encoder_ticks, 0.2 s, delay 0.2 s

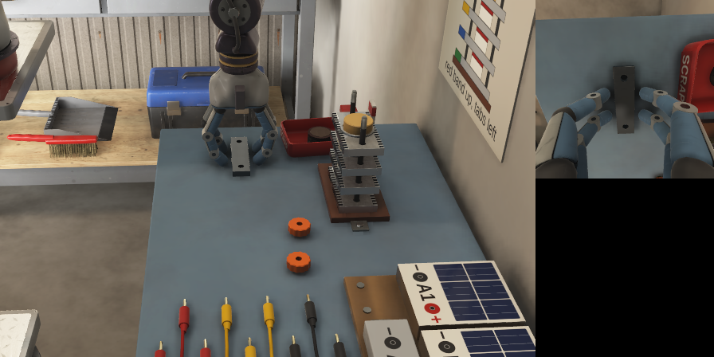R joints 9 43 125 0 12 -9, 664 -68 855, 0 0 -100, 100 0 0, 40, tips 19 -28 147, 18 28 146, -18 28 147, -18 -27 146. Torso joints 500. Camera 630 -1082 1455, 7 84 -54, 100 -7 1
2150,2532,3472,2047,2185,1949,40,19,-28,147,18,28,146,-18,28,147,-18,-27,146,500

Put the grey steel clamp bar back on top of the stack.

2150,2534,3471,2048,2183,1948,27,19,-20,147,18,21,146,-18,21,147,-18,-21,146,500
